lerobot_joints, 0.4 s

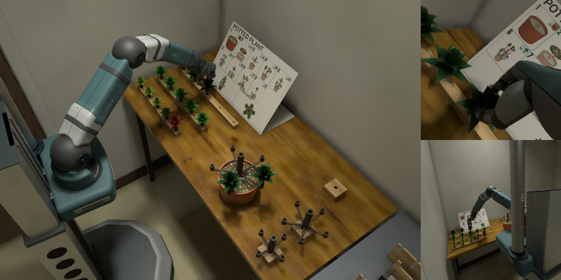R joints -26 52 81 11 4, 675 315 844, -2 4 -100, 93 38 0, 16, tips 16 24 124, 15 67 125, 7 44 68. Torso joints 598. Base. Camera 104 -806 1976, 29 56 -77, 88 -47 0
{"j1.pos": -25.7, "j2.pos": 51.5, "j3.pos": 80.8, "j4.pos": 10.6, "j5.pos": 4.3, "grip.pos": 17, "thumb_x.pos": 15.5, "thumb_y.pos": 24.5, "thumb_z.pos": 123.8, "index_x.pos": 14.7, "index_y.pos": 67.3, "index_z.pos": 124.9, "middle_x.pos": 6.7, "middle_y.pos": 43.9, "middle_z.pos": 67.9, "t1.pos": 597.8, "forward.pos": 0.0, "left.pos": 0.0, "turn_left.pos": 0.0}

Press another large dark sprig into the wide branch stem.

{"j1.pos": -25.6, "j2.pos": 49.6, "j3.pos": 81.3, "j4.pos": 12.0, "j5.pos": 4.2, "grip.pos": 2, "thumb_x.pos": 16.2, "thumb_y.pos": 42.2, "thumb_z.pos": 118.9, "index_x.pos": 17.9, "index_y.pos": 46.4, "index_z.pos": 118.3, "middle_x.pos": 6.7, "middle_y.pos": 43.9, "middle_z.pos": 62.9, "t1.pos": 597.9, "forward.pos": 0.0, "left.pos": 0.0, "turn_left.pos": 0.0}
